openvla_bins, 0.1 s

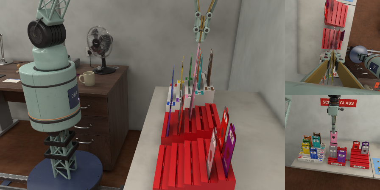R 209 -212 846, -4 91 41, -99 -11 13, 0. Base. Camera 535, 0 -91 -40

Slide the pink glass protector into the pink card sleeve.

128 129 129 128 128 128 0 128 128 128
